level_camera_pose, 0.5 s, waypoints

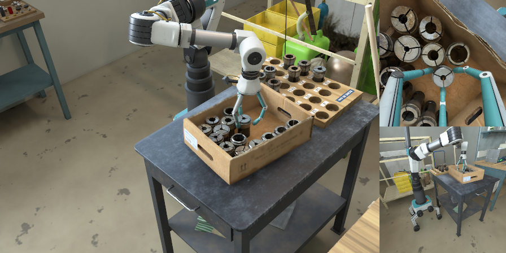R 134 919 1167, -8 100 4, 70 2 71, 58, tips 0 -36 199, 32 18 199, -30 17 199. Base. Camera 1771, -5 62 78, 100 8 0
R534730542492600504570502571058t500500500i500500500m500500500 B500500500

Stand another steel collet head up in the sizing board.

R533730542492600504570502571047t500507500i492495499m508495499
